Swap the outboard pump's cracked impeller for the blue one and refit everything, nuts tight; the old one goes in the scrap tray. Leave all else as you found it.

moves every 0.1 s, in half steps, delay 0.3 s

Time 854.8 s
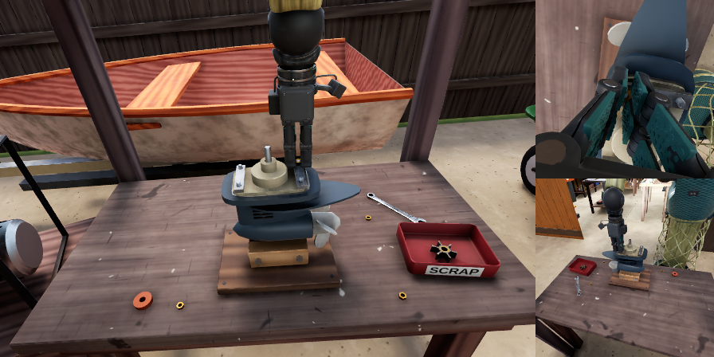C534 R510570372500600500480500402007e500415302

R498502501502542499500
hold
R498502501500500500500
hold
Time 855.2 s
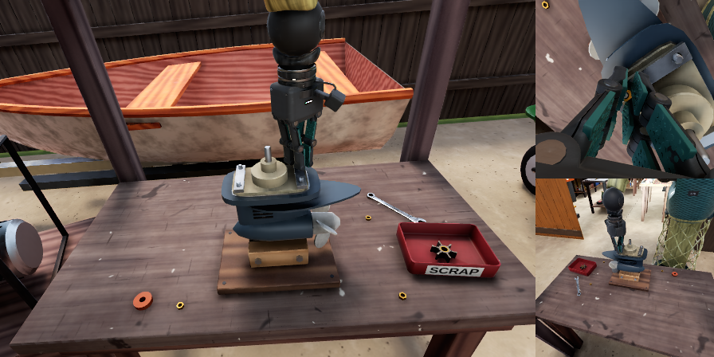C534 R510570372500600500418500443007e485415306

R498502501
R498502501500498500511
hold
hold
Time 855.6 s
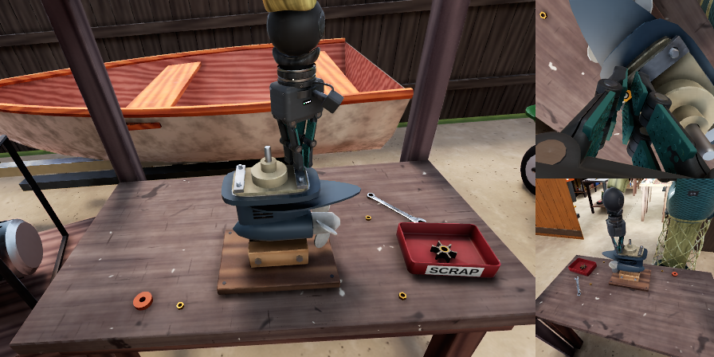C534 R510570372500600500415500447007e483415307

hold
R500500500500474500500
R500494500500430500500
R502490499501400502500e578492471
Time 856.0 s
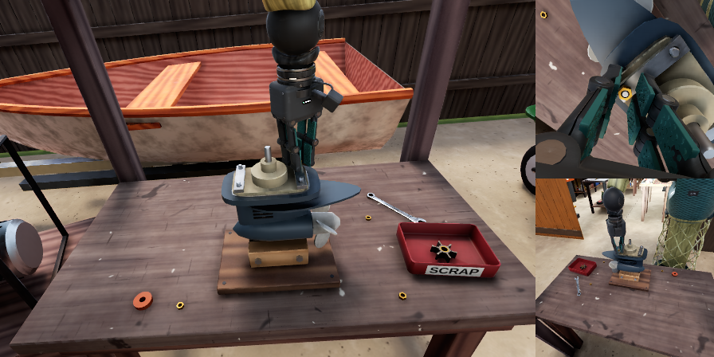C534 R510569372500600500415500447018e483415307

R502490499501390502500e587496468
R503492501500390500500e582504470
R501496502500390500500
R498498501500388500500
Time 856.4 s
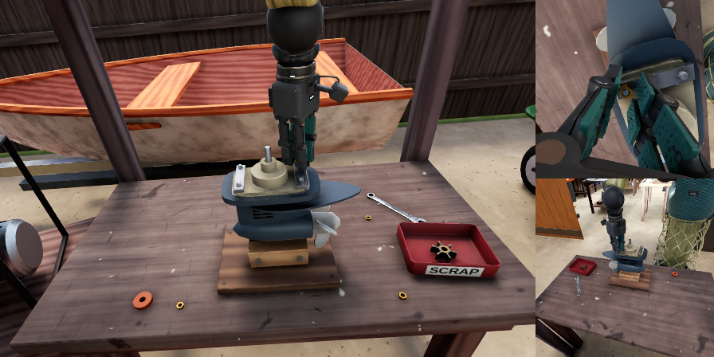C534 R510568372500600500455500411018e492414304

R499500498500388500500
R500500500500390500500e582524475
R498500501500390500500
R500500500501392502500
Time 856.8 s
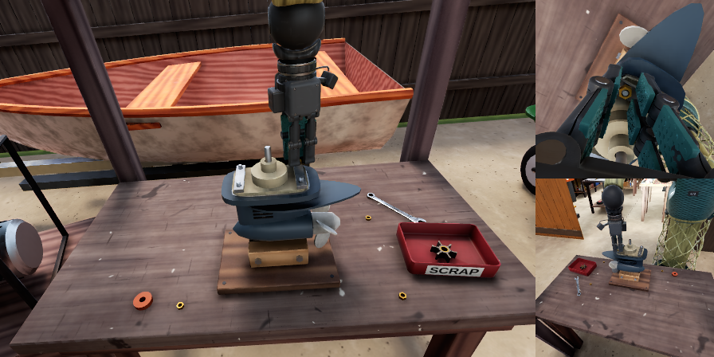C534 R510568373500600500537500407018e509416298

R499500498500390500500
R499500498500390500500e574540477
R498500501500390500500
R500502500500390500500
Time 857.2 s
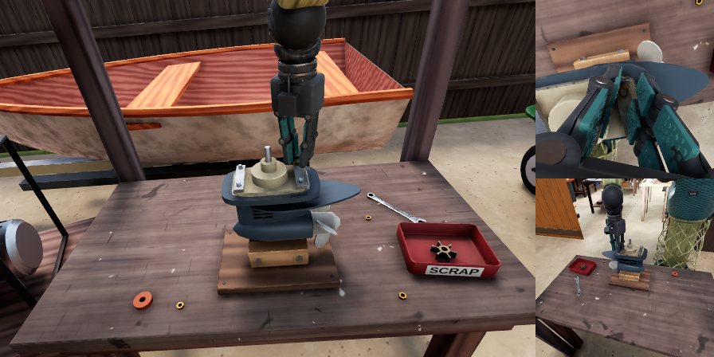C534 R510568373500600500594500465018e526421293

R500502500500390500500e560546480
R498498501500390500500
R499498498500390500500e552546483
R499500498500390500500
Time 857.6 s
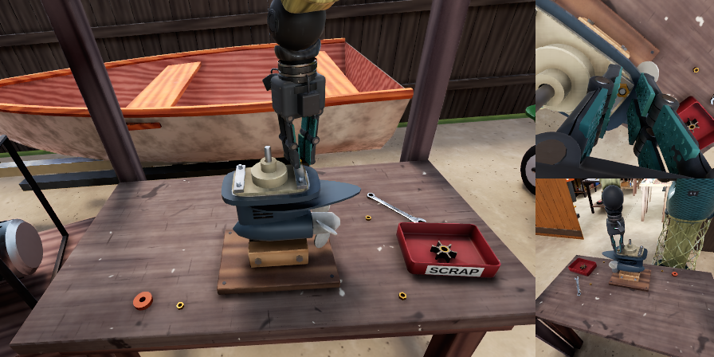C534 R510568373500600500589500546018e540430289

R497502499500390500500
R498500501500390500500e536540487
R498500501500392500500
R500500500500396500500e530536488
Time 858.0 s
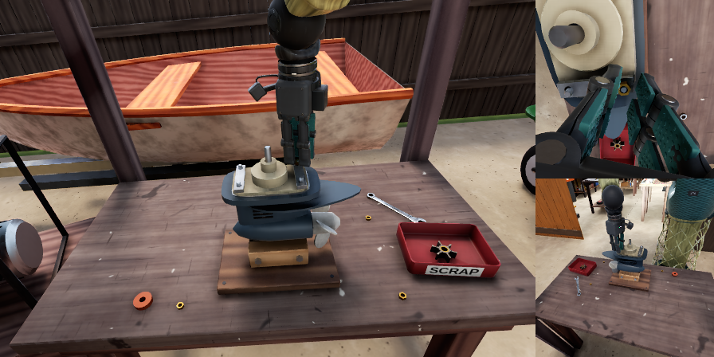C534 R510568372500600500526500597018e552439285

R499500498500396500500
R497500499500402500500
R498498501500418500500e518526495
R498502501500444500500
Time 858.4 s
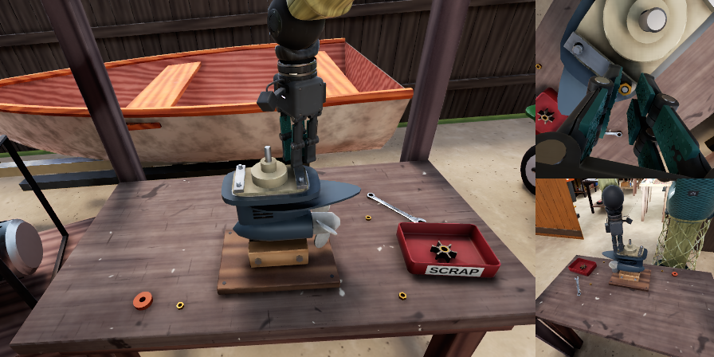C534 R510568373500600500448500586018e559447283

R500512500500474500500
R498516501
R497508499
R496504497500500500481
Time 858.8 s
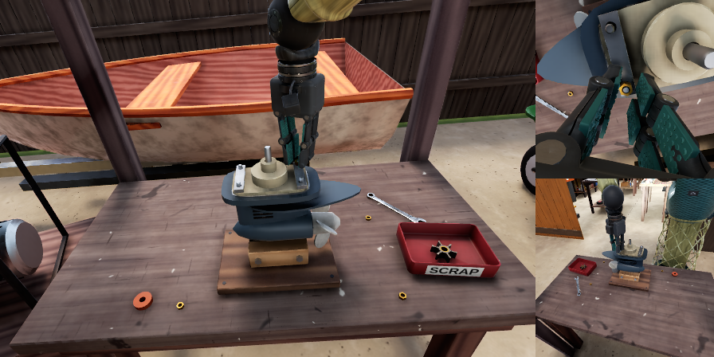C534 R510568373500600501412500548018e562452282

hold
hold
R500502500
hold
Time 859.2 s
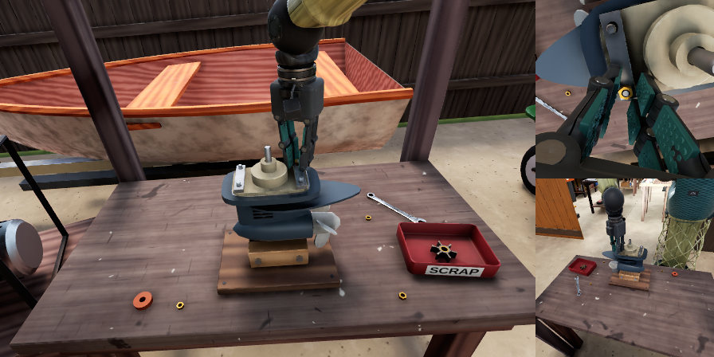C534 R510570373500600500411500547016e562453282

hold
R501502502500510500500
R498502501500532500500
R498502501500558500500e490488503
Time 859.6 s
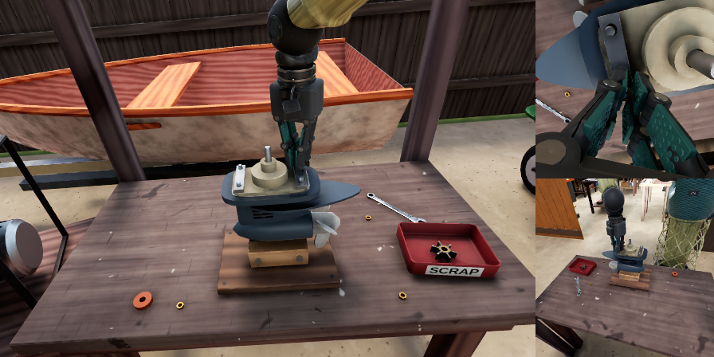C534 R510570372500600500412500547007e562453282

R498502501500584500500
R498502501500600500500e480474509
R498502501500606500500
R498502501500608500500e474468510
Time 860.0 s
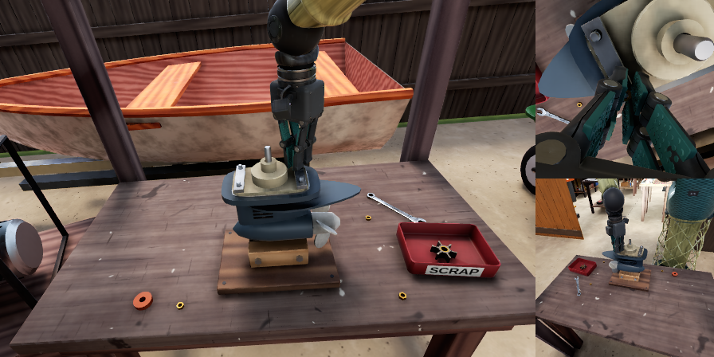C534 R510570372500600500430500571007e561451283

R498502501500610500500
R498502501500612500500e465464515
R498502501500614500500
R498502501500612500500e459460516
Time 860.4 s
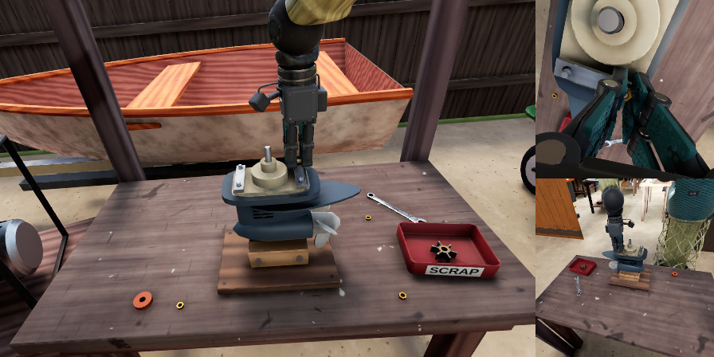C534 R510570372500600500501500600007e556445284

R498502501502610499500
R498502501502610499500e447460520
R498502501500614500500
R498502501500612500500e439460522
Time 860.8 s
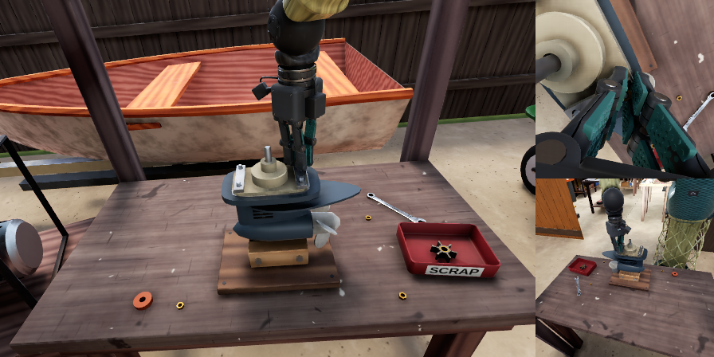C534 R510570372500600500575500566007e548437287

R498502501500610500500
R498502501499610498500e429462525
R498504501501612497500
R498504501500612500500
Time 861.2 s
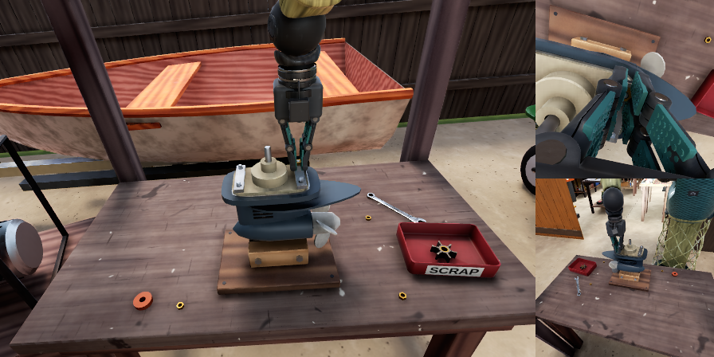C534 R510570372499600500599501488007e536428291

R498504501500612500500e424474524
R498504501500610500500
R498502501500612500500
R498502501499612498500e419484527
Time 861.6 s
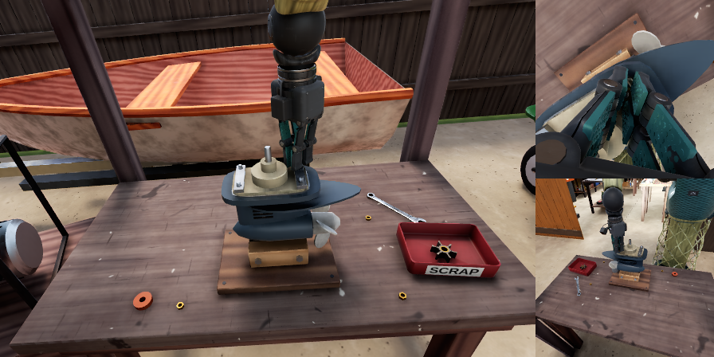C534 R510570372499600500558500418007e520420296

R498502501501612497500
R498502501500610500500
R498502501500610500500e424498524
R498502501502600499500
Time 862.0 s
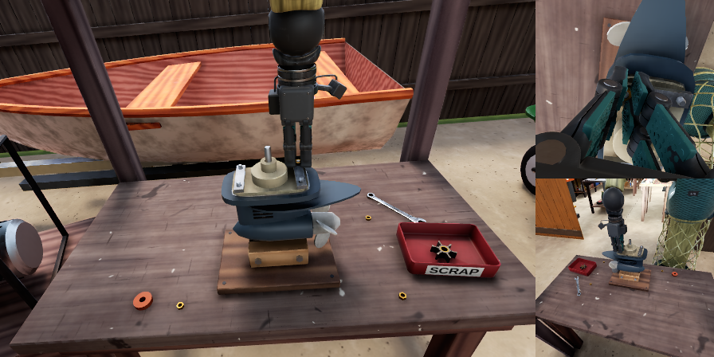C534 R510570372500600500478500402007e504416301

R498502501502560499500
R498502501500522500500
hold
hold
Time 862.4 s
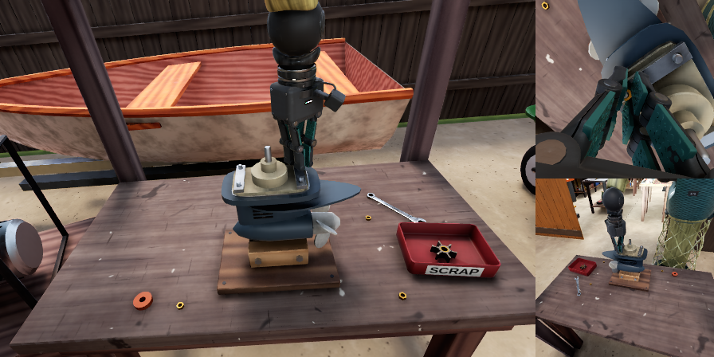C534 R510570372500600500418500443007e488415305

R498502501500498500511
hold
hold
hold
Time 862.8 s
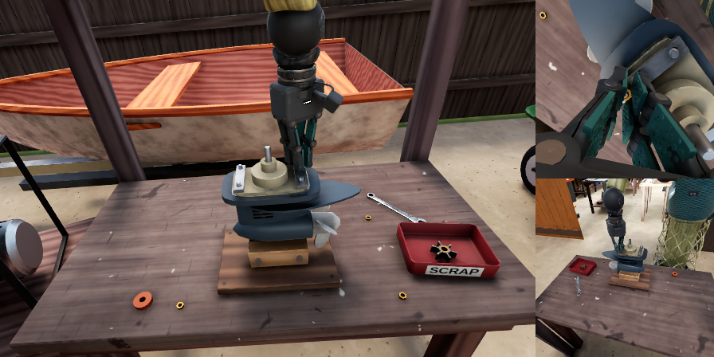C534 R510570372500600500415500447007e485415306

R499502498500488500500
R500498500500448500500e542496486
R500492500500408500500
R504490500501392502500
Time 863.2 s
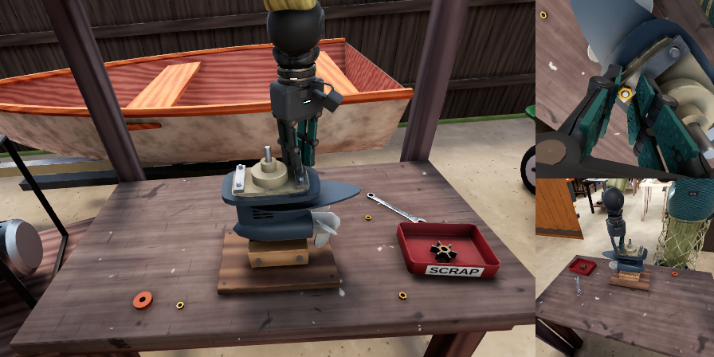C534 R510569372500600500416500446018e485415306

R503490501501390502500e582502470
R501494502500390500500e581508473
R498498501500390500500
R500500500500392500500
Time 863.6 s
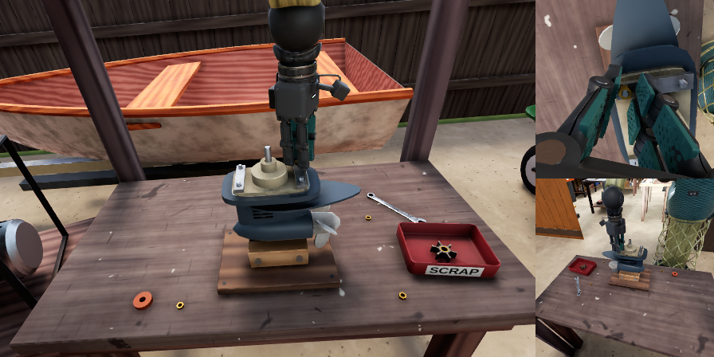C534 R510568372500600500467500406018e497414302

R500500500500390500500e579524474
R499500498500390500500
R500500500501390502500
R497504499500390500500e576538476
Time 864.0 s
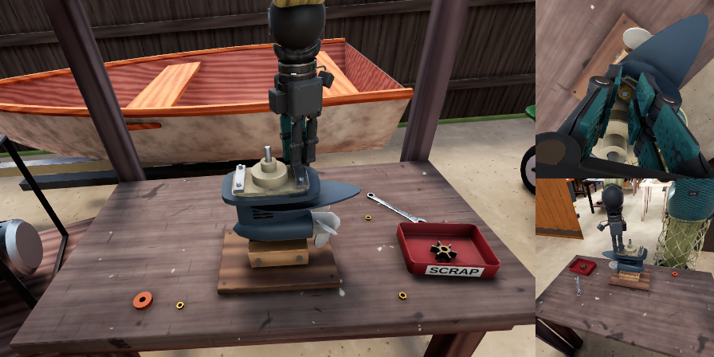C534 R510568373500600500548500412018e513417297

R497506499500390500500
R497508499500392500500
R496510497500396500500
R497508499500414500500e548538487
